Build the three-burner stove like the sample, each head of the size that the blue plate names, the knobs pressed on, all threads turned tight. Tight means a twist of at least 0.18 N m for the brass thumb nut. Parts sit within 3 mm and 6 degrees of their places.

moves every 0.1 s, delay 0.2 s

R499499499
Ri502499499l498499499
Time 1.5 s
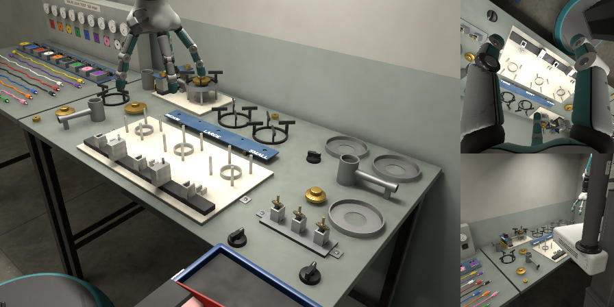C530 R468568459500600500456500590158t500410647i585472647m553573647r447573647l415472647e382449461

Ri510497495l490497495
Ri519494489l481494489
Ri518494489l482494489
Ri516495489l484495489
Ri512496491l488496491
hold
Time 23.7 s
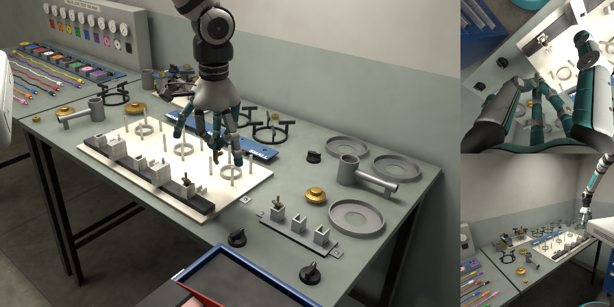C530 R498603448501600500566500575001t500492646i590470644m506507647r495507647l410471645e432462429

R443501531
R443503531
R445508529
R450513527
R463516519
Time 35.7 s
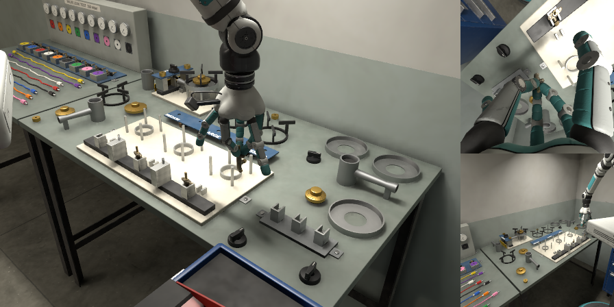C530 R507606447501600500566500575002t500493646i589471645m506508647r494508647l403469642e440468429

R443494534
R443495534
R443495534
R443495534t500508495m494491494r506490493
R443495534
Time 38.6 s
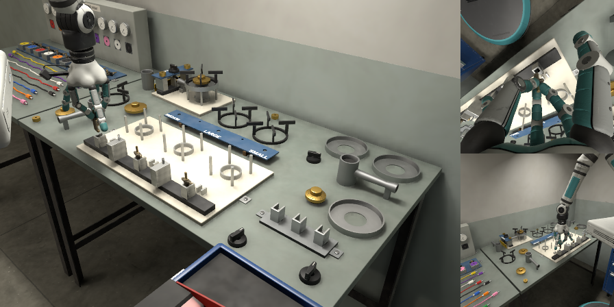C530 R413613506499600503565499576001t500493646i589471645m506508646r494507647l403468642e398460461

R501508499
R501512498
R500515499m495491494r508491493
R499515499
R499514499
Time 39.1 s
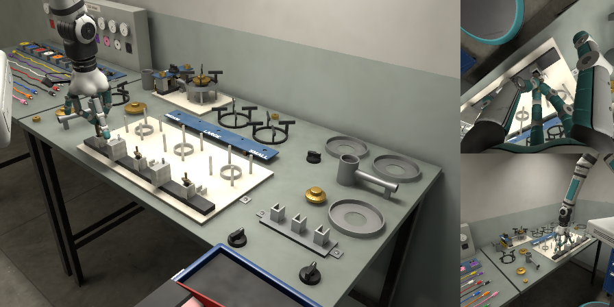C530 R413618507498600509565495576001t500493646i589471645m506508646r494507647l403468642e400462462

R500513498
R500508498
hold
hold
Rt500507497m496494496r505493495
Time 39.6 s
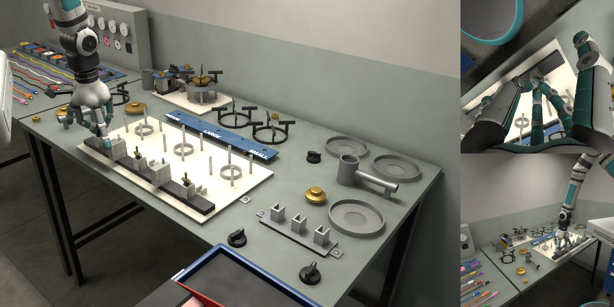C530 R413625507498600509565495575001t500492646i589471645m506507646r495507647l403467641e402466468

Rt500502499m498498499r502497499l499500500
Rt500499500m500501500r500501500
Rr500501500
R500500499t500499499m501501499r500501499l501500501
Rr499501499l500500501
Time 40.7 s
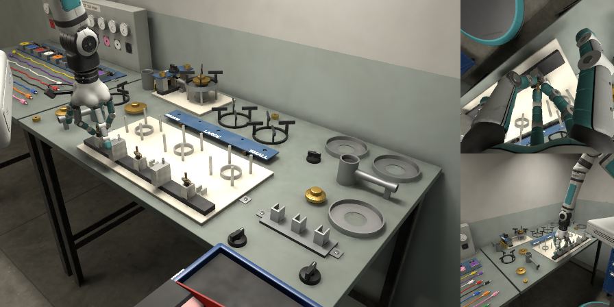C530 R413625507498600509565495575013t500486646i593470643m509511646r492512646l401467640e402467468

Ri507498495l496499496
Ri505498496
Ri505498496l495499495
Rl495498495
hold
R500497499
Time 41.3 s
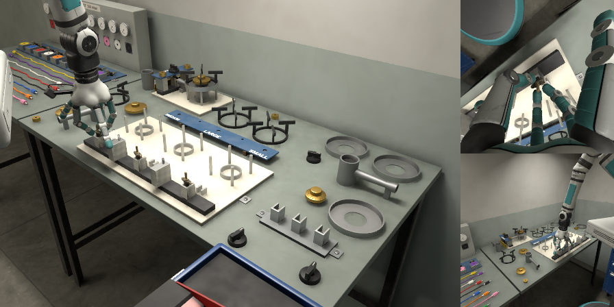C530 R413625507498600509565495576020t500482646i610464632m510514646r489515647l392465634e402467468

R500488499
R501479499500499500500l498499498
R507477501500497500500
R516479503500492499500
R529484508499476498500
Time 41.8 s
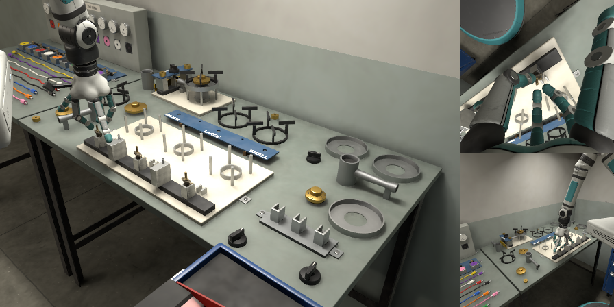C530 R413620507498600509565495576020t500482646i613463629m510514646r489515647l392464633e401463465

R540488512498460497500l496499496
R545492513497452496500
R546494513497450496500
R546495513497449497500l494498494
R545495512497452497500
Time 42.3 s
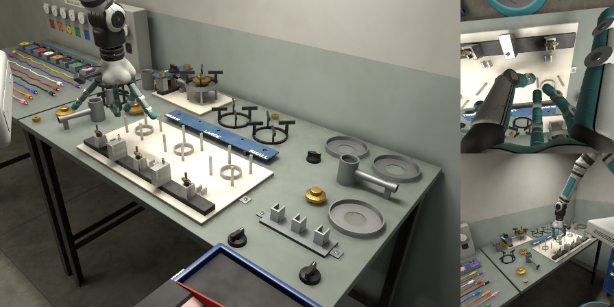C530 R432612512498600505509496600020t500482646i613463629m510514646r489515647l392465633e406463461

R538496510498466498500
R528497507499481499500l496499496
R515497503500492499500
Rl496499496
R499499499
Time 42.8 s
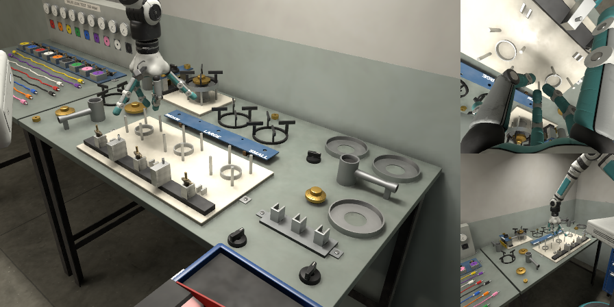C530 R452611518500600500449500586020t500482646i613463629m510514646r489515647l390464632e416469464

R499499499
Rt500500501l498499498
Rt500490504i496501503m506509504r494508503l502501501
Rt500467507i488504509m520528507r480527507l510503507
Rt500444504i479507514m534546504r467546504l519506512
Rt500442497i478507514m536549497r464549497l520507511
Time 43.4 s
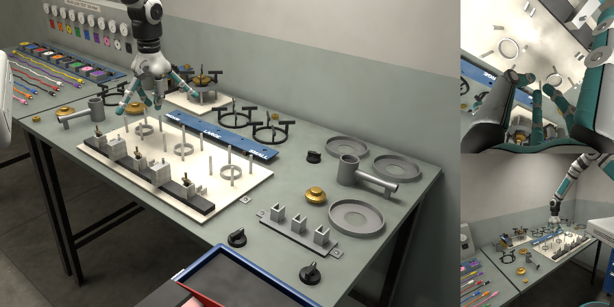C530 R453610518500600500448500586023t500480648i612464630m511516647r489516647l390464632e416469464

Rt500458493i483505509m526535493r474536493
hold
Rt500493498r495507497
Rt500498499
R501500499500499500500t500505500i498501501m499499500r501499500l502500500
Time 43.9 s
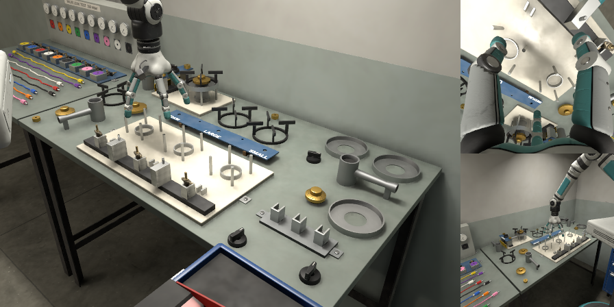C530 R453610518500600500448500586158t500411647i587471646m551570648r449571648l415473647e416469464

R509501502500496500500t500509499i495502500m497496500r503496499l505501500
R520503505500491500500t500511499i491503500m495493500r505494499l508502500
R530507508500477501500t500510500i490504500m494492500r505492500l509503500
R537509510500463501500t500508500i490504500m494492500r506492500l510503500
R539510510500456500500t500506500i496502500m497497500r503496500l509503500
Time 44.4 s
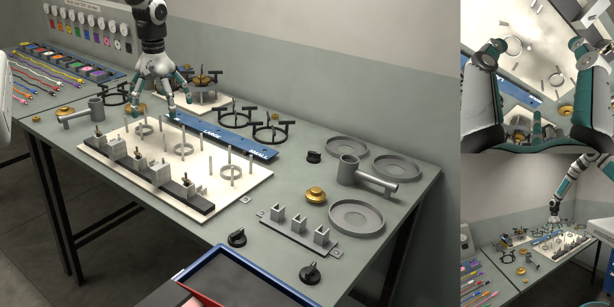C530 R455611519500600500445500583154t500417647i582473647m550569647r450569647l418473647e418471465

R538511510500455500500t500504500i496501500m498497500r503497500l504501500
R537513509500454500500t500499500i499500500m500499500r500499500l501500500
R537515510500455501500t500500501i489503501m494491501r506491501l509503501
R537520510500464501500t500497500i499500500m499500500r500499500l501501500
R534524509501474500500t500501500i499500500m499499500r501499500l501501500
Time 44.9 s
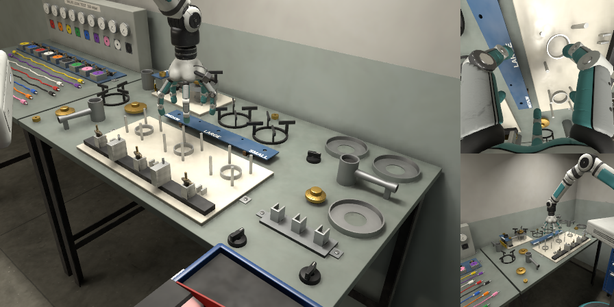C530 R477618525499600499402499519133t500427647i571477647m544561647r456561647l430477647e430485469

R524524505501486499500t500506500i493502500m496495500r504494500l506502500
R512519502t500516501i479507500m487482500r513482500l521507500
R504511500t500500499i501500500m500500499r500500499l499500500
Rt500496499i508498499m505506499r495507499l492497499
R499499499i513496499
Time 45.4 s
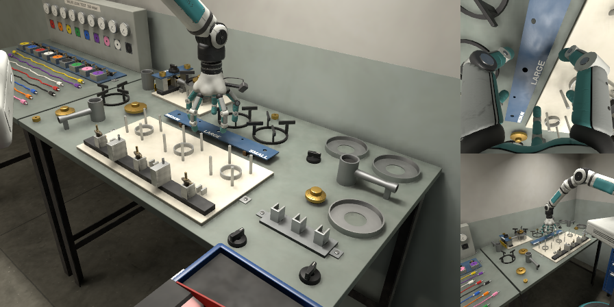C530 R492630529498600498403498478115t500432647i560480647m538552648r462551647l440481647e439502473

R499498499500500500500
Rm501502500r499502500
hold
R499500499
R500506499
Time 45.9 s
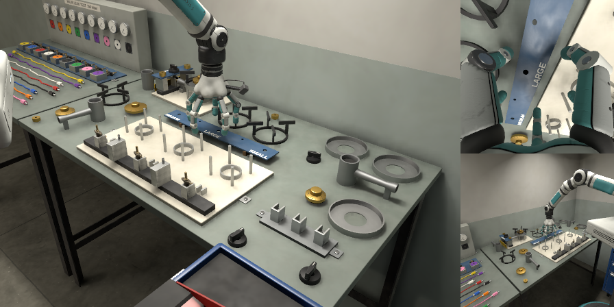C530 R492631529498600498403498478127t500429646i568478647m542558647r458558647l432478646e439503473

R501513499
R501517498
R500518498
R499514499
R499510499
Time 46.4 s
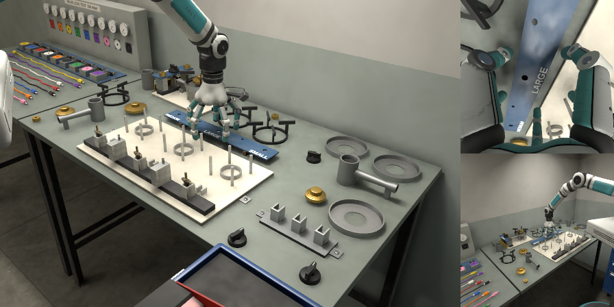C530 R493637529498600498402498478128t500429646i568478647m542558647r458558647l432478646e440507474

R500504499
hold
hold
Rt500503500i498500500m499498500r501499500l502501500
Rt500507500i495502500m497495500r503496500l505502500
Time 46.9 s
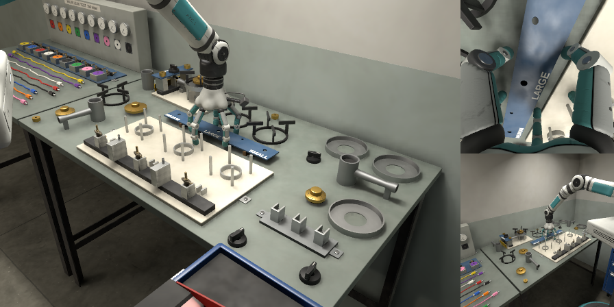C530 R493640530498600497402497478128t500429646i568478647m542559646r458558647l432478646e441511475

Rt500510500i492503500m495492500r505493500l509503500
Rt500510500i490503500m493490500r506491500l510503500
Rt500497500i489503500m492488501r507491500l511504500
Rt500493500i489503500m492488501r507490500l500500501
Ri495501500m492488501r502496500l498500500
Ri495500500m492489501r502495500
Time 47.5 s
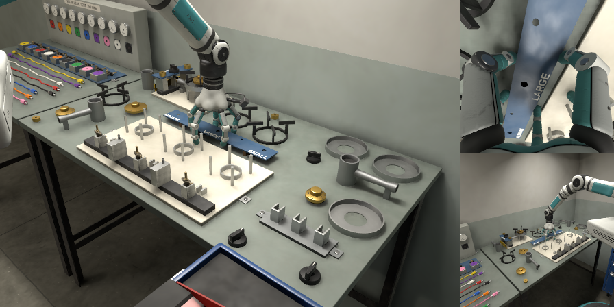C530 R493640529498600497402497478113t500437647i560482647m540555645r464551647l440480646e441511475

Rt500503500i498499500m499498501r500498500l501501500
Rt500508500i493501499m496495500r503494499l507503500
Rt500511500i490503499m494492500r505491499l511505500
Rt500508500r505491499
Rt500509500i490501499m493490500r504490499l512505499
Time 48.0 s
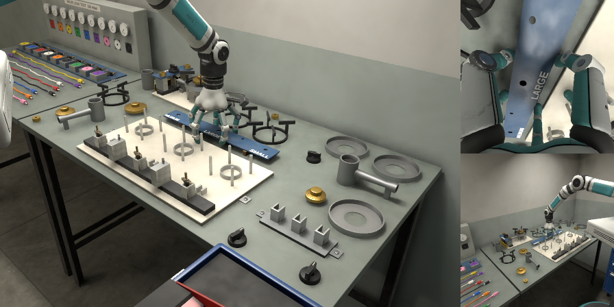C530 R493640529497600497402497478108t500433647i553483647m537551646r468547647l439479647e441511475

Rt500509500m493490500r503490499l512505499
Ri491498499r502490499l512506499
Ri490497499r501490499
Rr500490499
R500499499t500508500m497496501
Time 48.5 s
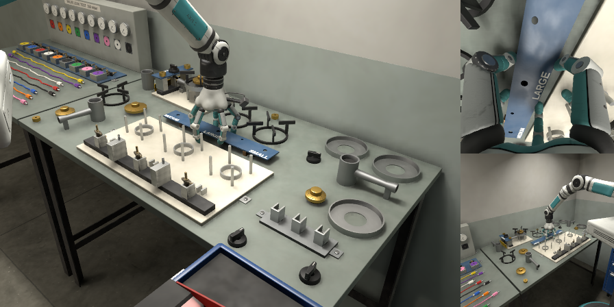C530 R493640529497600497403497478099t500437647i549487646m534546646r473544646l442480646e441511475

R500491499i490496499r499489499
R498479498
R491465490i491495499m498497500r498490499l510507500
R483456480
R473458468
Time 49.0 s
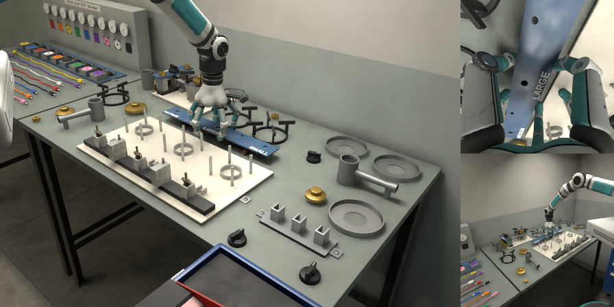C530 R492635529498600498402498478094t500437647i549487646m530541646r473543646l442480647e440508474

R466465460
R462473455499500501500
R460479453
R459483452i491494499r497489499l510508499
R458485452499500501500
